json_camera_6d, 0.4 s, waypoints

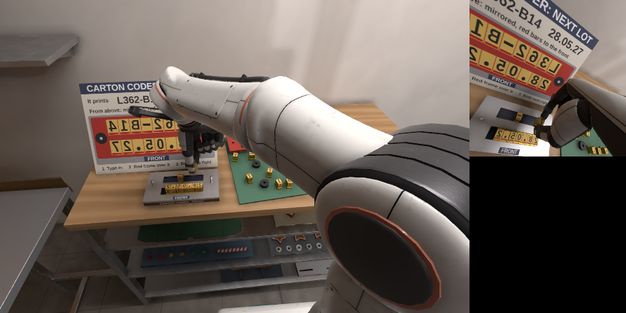R -115 15 708, -2 83 56, 19 -54 82, 10, tips 30 36 178, 29 72 175, 9 62 105, -14 57 94, -31 56 87. Base. Camera 593, 0 -73 -68
{"arm": {"position": [-0.115, 0.015, 0.708], "rotation": [-0.981, -0.128, 0.148, 0.194, -0.541, 0.818], "gripper": 0.010, "thumb": [0.030, 0.036, 0.178], "index": [0.029, 0.072, 0.175], "middle": [0.009, 0.062, 0.105], "ring": [-0.014, 0.057, 0.094], "little": [-0.031, 0.056, 0.087]}, "base": [0.000, 0.000, 0.000]}

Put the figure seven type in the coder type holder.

{"arm": {"position": [-0.197, 0.046, 0.691], "rotation": [-0.999, 0.022, -0.028, -0.035, -0.528, 0.849], "gripper": 0.000, "thumb": [0.031, 0.049, 0.175], "index": [0.028, 0.060, 0.169], "middle": [0.009, 0.061, 0.106], "ring": [-0.014, 0.057, 0.094], "little": [-0.031, 0.055, 0.087]}, "base": [0.000, 0.000, 0.000]}
